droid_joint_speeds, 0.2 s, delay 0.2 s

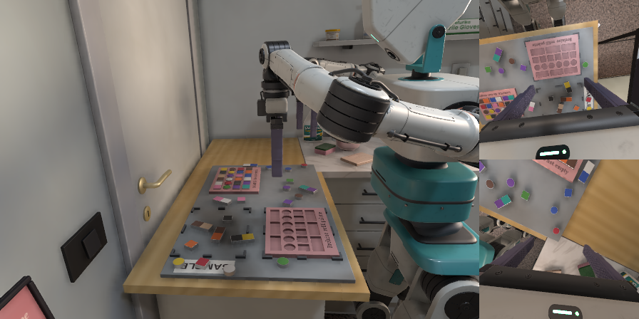R joints 53 102 -36 122 106 -99 8, 297 -436 172, 2 1 -100, 30 -95 -1, 128. L joints 107 26 -82 95 -73 103 -108, 432 87 230, 0 0 -100, 0 100 0, 128. Torso joints 385. Base. Camera 446 829 509, 10 -93 -34, -99 -9 -5

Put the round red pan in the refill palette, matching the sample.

[0.18, -0.11, -0.26, 0.08, -0.13, 0.03, -0.22, 0.00, 0.01, 0.00, 0.01, -0.01, 0.01, 0.01, 0.00, 0.00, -0.006, 0.000, 0.000, 0.00]
